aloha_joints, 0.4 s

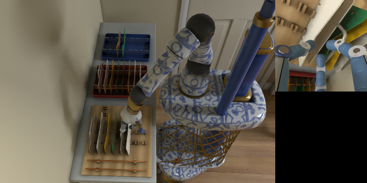R joints -72 19 -33 124 2 29 39, 386 252 122, 24 0 -97, 97 1 24, 22, tips 0 -20 147, 17 9 147, -16 9 146. Torso joints 579. Base. Camera 295 820 1143, 4 -60 -80, -100 -4 -2
[-1.261, 0.338, -0.572, 2.159, 0.042, 0.513, 0.684, 0.16, 0.000, -0.020, 0.147, 0.017, 0.009, 0.147, -0.016, 0.009, 0.146, 0.579, 0.000, 0.000, 0.000]

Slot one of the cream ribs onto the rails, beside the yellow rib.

[-1.226, 0.384, -0.538, 2.174, 0.077, 0.452, 0.658, 0.16, 0.000, -0.021, 0.147, 0.017, 0.010, 0.147, -0.016, 0.009, 0.146, 0.579, 0.000, 0.000, 0.000]
